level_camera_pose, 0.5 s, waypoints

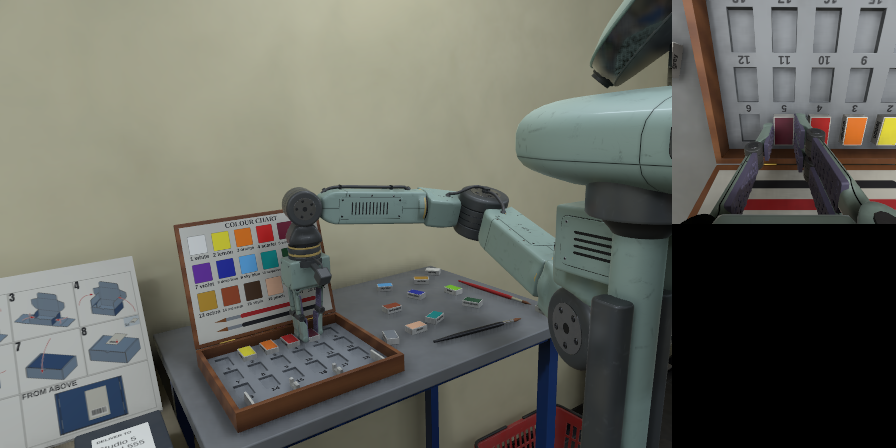R -75 387 873, -1 100 0, -87 0 -50, 24. Base. Camera 422, -1 20 98, 100 6 0
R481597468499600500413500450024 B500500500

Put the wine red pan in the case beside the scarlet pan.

R481596468500600499413500451039 B499500500
